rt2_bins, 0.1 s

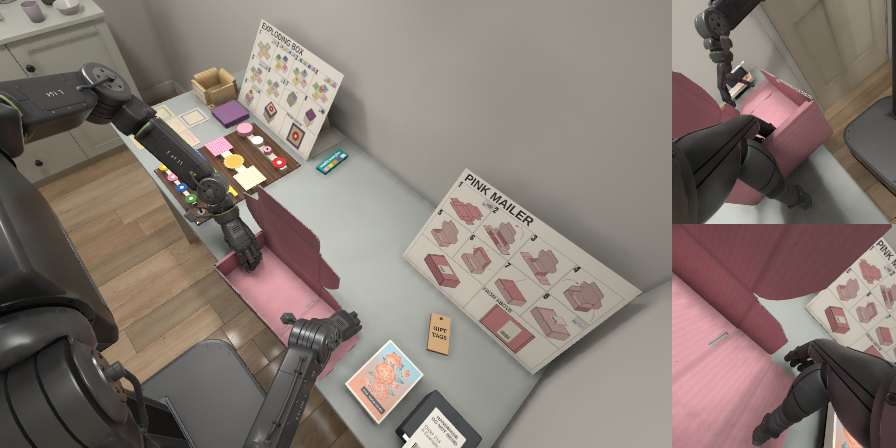R 420 -219 32, -6 0 -100, 100 7 -6, 81, tips 13 -11 103, 18 89 104, 4 90 105, -10 90 102, -23 87 86. L 363 103 26, -6 -1 -100, 2 100 -1, 79, tips 13 3 105, 18 -88 104, 3 -89 106, -11 -84 102, -24 -86 87. Base. Camera 218 -381 858, 41 39 -82, 74 -67 5

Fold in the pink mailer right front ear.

0 125 128 125 129 128 126 0 128 128 128 128 128 128 128 128 128 128 128 128 128 128 128 128 126 128 128 126 129 11 128 128 128 128 129 128 128 129 128 128 129 128 128 129 128 128 128 128
